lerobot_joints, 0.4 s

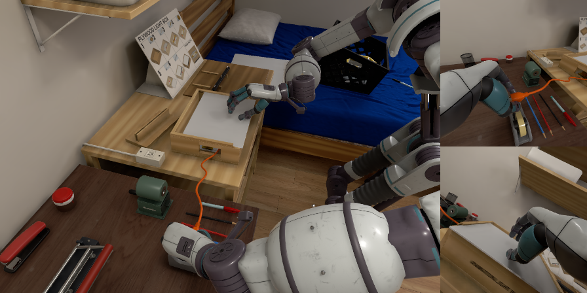R joints 67 27 -86 128 -29 -79 78, 565 134 120, 61 21 -76, 72 24 65, 33, tips 22 32 154, 34 86 154, 9 85 154. L joints 65 96 -77 87 165 -34 -50, 542 663 92, 7 -53 -84, -100 -4 -6, 10, tips 22 -35 153, 24 -75 155, 9 -56 78. Torso joints 477. Base. Camera 379 1039 764, 20 -72 -66, -95 -30 4
{"right_j1.pos": 66.7, "right_j2.pos": 27.4, "right_j3.pos": -86.2, "right_j4.pos": 127.9, "right_j5.pos": -29.2, "right_j6.pos": -79.3, "right_j7.pos": 77.8, "right_grip.pos": 28, "right_thumb_x.pos": 21.8, "right_thumb_y.pos": 32.1, "right_thumb_z.pos": 153.6, "right_index_x.pos": 33.8, "right_index_y.pos": 85.6, "right_index_z.pos": 154.3, "right_middle_x.pos": 9.1, "right_middle_y.pos": 85.5, "right_middle_z.pos": 154.3, "left_j1.pos": 65.5, "left_j2.pos": 96.5, "left_j3.pos": -76.5, "left_j4.pos": 87.4, "left_j5.pos": 164.9, "left_j6.pos": -34.0, "left_j7.pos": -49.6, "left_grip.pos": 8, "left_thumb_x.pos": 22.0, "left_thumb_y.pos": -35.2, "left_thumb_z.pos": 152.9, "left_index_x.pos": 24.4, "left_index_y.pos": -75.4, "left_index_z.pos": 155.1, "left_middle_x.pos": 8.8, "left_middle_y.pos": -55.7, "left_middle_z.pos": 78.2, "t1.pos": 477.2, "forward.pos": 0.0, "left.pos": 0.0, "turn_left.pos": 0.0}

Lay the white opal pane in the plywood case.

{"right_j1.pos": 67.0, "right_j2.pos": 27.3, "right_j3.pos": -87.1, "right_j4.pos": 129.8, "right_j5.pos": -29.6, "right_j6.pos": -81.4, "right_j7.pos": 77.2, "right_grip.pos": 35, "right_thumb_x.pos": 19.8, "right_thumb_y.pos": 23.1, "right_thumb_z.pos": 154.6, "right_index_x.pos": 33.8, "right_index_y.pos": 85.4, "right_index_z.pos": 154.1, "right_middle_x.pos": 8.4, "right_middle_y.pos": 85.6, "right_middle_z.pos": 154.3, "left_j1.pos": 65.6, "left_j2.pos": 96.6, "left_j3.pos": -76.5, "left_j4.pos": 87.5, "left_j5.pos": 165.1, "left_j6.pos": -34.1, "left_j7.pos": -49.7, "left_grip.pos": 0, "left_thumb_x.pos": 24.8, "left_thumb_y.pos": -58.2, "left_thumb_z.pos": 145.9, "left_index_x.pos": 27.7, "left_index_y.pos": -53.0, "left_index_z.pos": 147.1, "left_middle_x.pos": 8.8, "left_middle_y.pos": -55.2, "left_middle_z.pos": 78.8, "t1.pos": 476.9, "forward.pos": 0.0, "left.pos": -0.1, "turn_left.pos": 0.0}
